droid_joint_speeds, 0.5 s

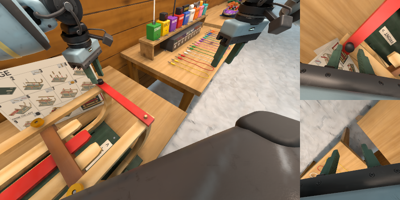R joints 157 71 -104 111 -71 106 42, 420 -384 312, 0 0 -100, 0 100 0, 54. L joints 133 16 -91 76 -78 96 -59, 561 61 258, -1 0 -100, -87 50 1, 37. Torso joints 379. Base. Head -20 52. Camera 195 -26 513, 58 -21 -79, -34 -94 0

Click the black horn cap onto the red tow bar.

[0.00, 0.00, 0.00, 0.00, 0.00, 0.00, 0.00, 0.51, -0.06, 0.01, -0.02, 0.04, -0.04, -0.05, 0.02, 0.66, 0.000, 0.000, 0.000, 0.000, 0.00, 0.00]
